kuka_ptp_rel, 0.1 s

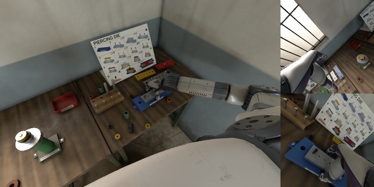R joints 26 61 -52 109 34 -49 41, 504 -290 891, 0 -1 -100, 98 19 -1, 73, tips 15 3 124, 24 91 126, 6 92 126, -10 40 62, -22 40 55. L joints -1 87 58 103 92 -110 11, 357 515 1380, 0 0 -100, -100 0 0, 96, tips 15 12 123, 21 -106 124, 4 -106 125, -13 -107 122, -28 -104 102. Torso joints 810. Base. Head -24 53. Camera 117 -30 1512, 55 -24 -80, -41 -91 0

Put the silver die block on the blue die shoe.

R: GRIP(70.6)
R: SET_ring({ring_x 0.1, ring_y -0.4, ring_z 1.8})
R: SET_little({little_x 0.0, little_y 0.5, little_z 1.3})
